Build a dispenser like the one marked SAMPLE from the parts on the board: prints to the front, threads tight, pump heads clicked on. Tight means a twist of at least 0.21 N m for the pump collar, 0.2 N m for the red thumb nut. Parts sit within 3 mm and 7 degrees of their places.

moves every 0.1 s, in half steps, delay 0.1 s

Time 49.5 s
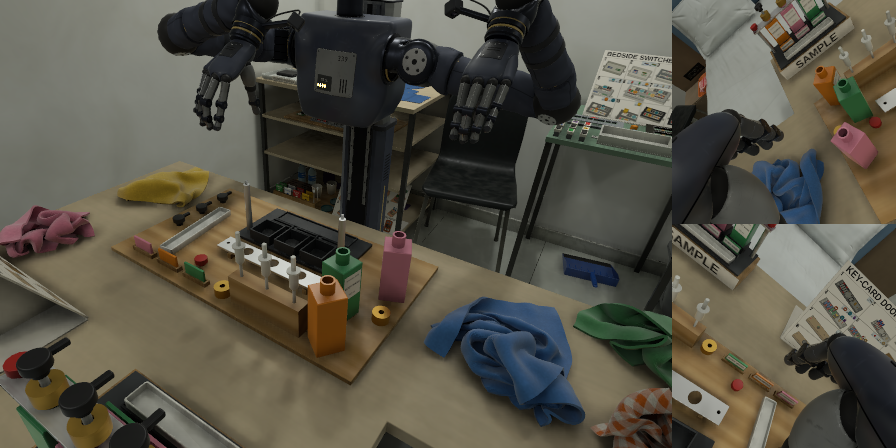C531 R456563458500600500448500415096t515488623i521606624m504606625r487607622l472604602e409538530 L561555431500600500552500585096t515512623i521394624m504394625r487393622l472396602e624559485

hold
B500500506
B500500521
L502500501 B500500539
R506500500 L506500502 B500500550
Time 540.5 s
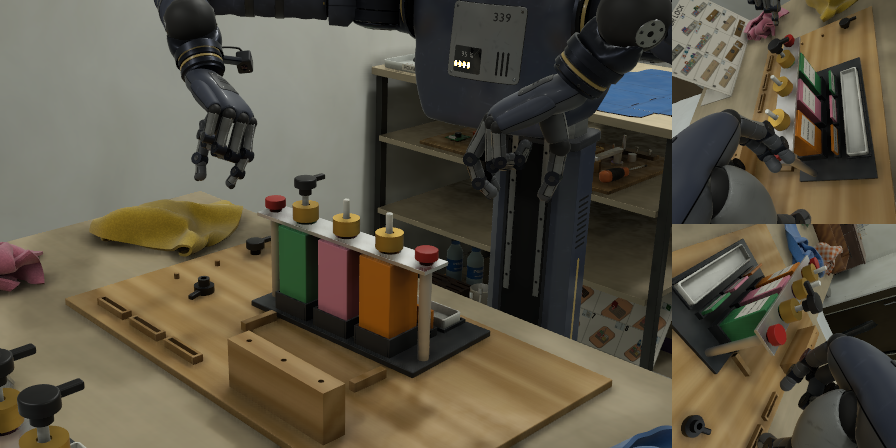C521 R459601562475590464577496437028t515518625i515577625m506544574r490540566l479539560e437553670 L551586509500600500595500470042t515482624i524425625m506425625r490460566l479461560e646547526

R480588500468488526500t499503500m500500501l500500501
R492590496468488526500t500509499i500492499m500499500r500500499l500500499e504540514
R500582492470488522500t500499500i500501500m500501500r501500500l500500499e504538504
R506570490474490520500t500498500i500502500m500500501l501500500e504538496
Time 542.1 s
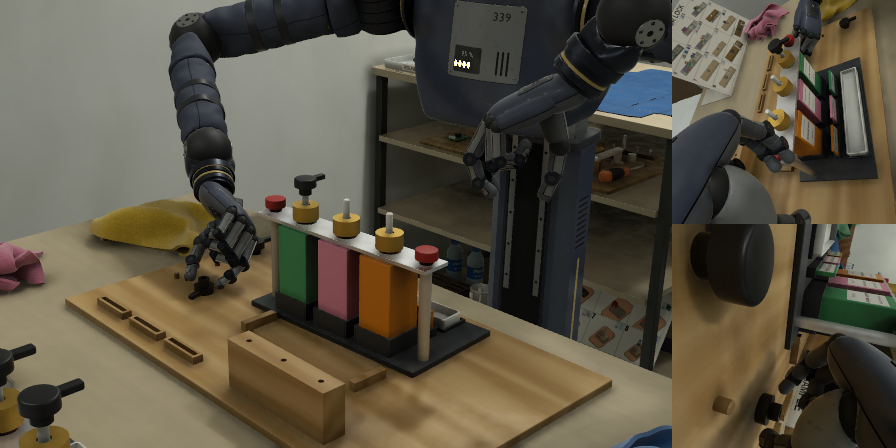C521 R456636559460557429587500451021t515522624i515572625m506543575r490540566l478539560e440575676 L551586509500600500595500470042t515482624i524425625m506425625r490460566l479461560e646547526

R500506500
hold
R500500500
hold
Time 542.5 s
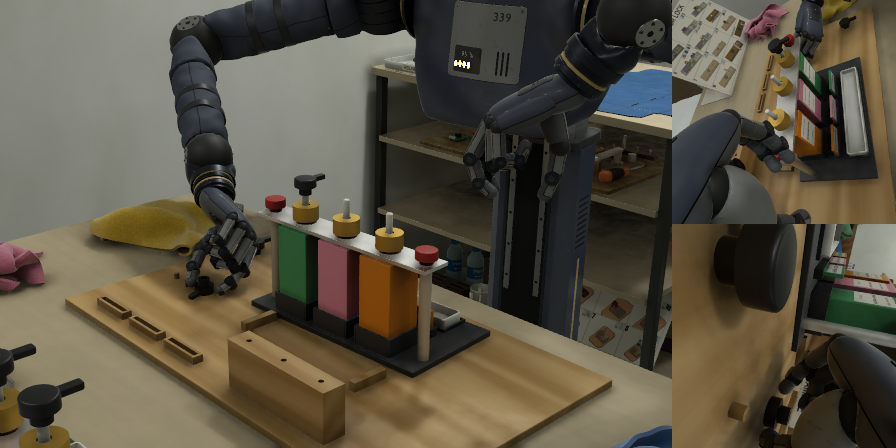C521 R456637559460557429587500451021t515522624i515572625m506543575r490540566l478539560e440576676 L551586509500600500595500470042t515482624i524425625m506425625r490460566l479461560e646547526

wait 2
R500502502t500504500i500497500
hold
R500502500t500504500
Rt500504500i499497500
hold
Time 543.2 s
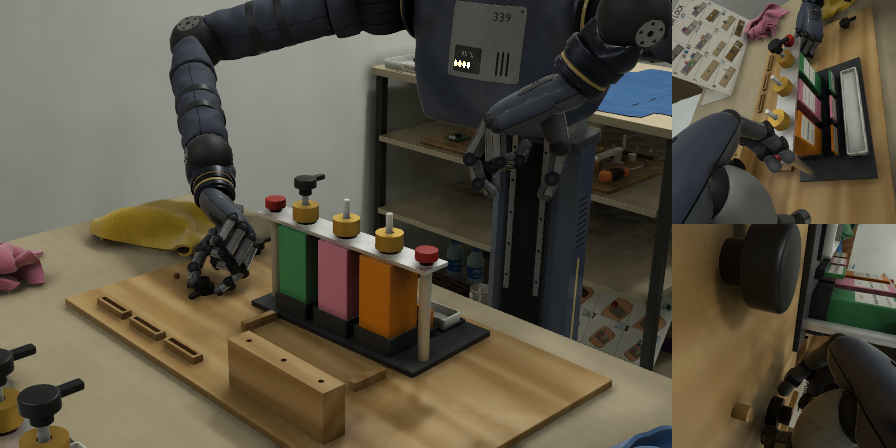C521 R456638559459557429587500451017t515525624i516570625m506543575r490540566l478539560e440577676 L551586509500600500595500470042t515482624i524425625m506425625r490460566l479461560e646547526

Rt501503500i500497500
Rt500504500i500496500
Rt500501500i500501500
Rt501504499i501497499m500500499l501500499
Rt501508498i501492498m500500497r500500497l501500497
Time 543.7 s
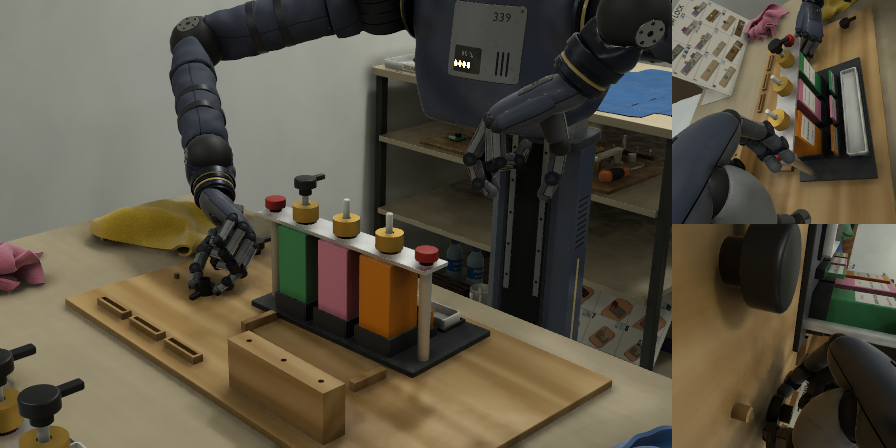C521 R456638559459557429587500450013t514528624i515568625m506543575r490540566l478539560e440577675 L551586509500600500595500470042t515482624i524425625m506425625r490460566l479461560e646547526

Rt501506499i501493499
Rm500500497r500500497l501500497
Rm500500497r500500497l501500497
Rm500500497r500500497
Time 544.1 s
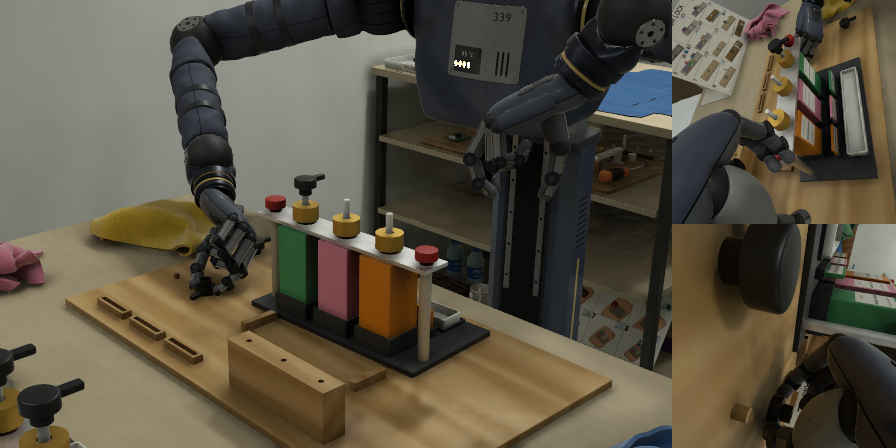C521 R457638559460557429587500451011t515529624i515567625m506543572r490540563l479539557e440577675 L551586509500600500595500470042t515482624i524425625m506425625r490460566l479461560e646547526

Rm500500497r500500497l500501498
R500496500504502498500
R498492498508504496500m500500497r500501498l500501499
R498484496514510492500t501507498i500493498l500501499
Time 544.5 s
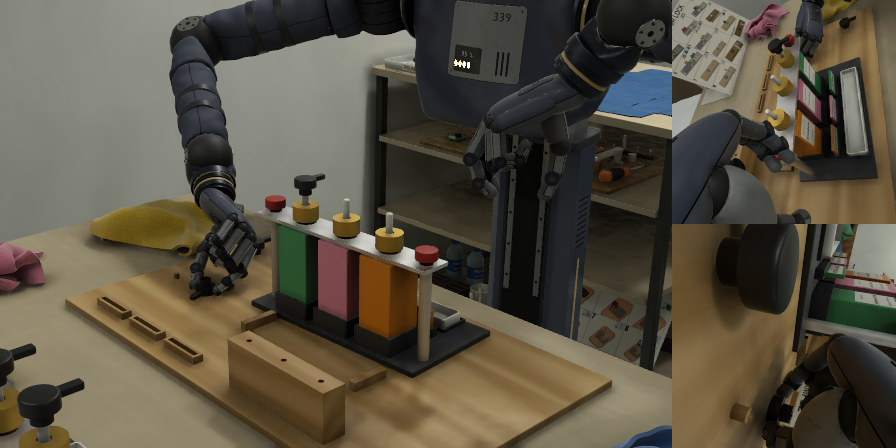C521 R457638559460558430587500450011t515529624i516567625m506544568r490540560l479540554e440577675 L551586509500600500595500470042t515482624i524425625m506425625r490460566l479461560e646547526

R500478494520516486500
R498474492530524478500m500501499r499501499l500501499
R496472488538530470500
R496472486542532466500t501508498m500501499r500501499
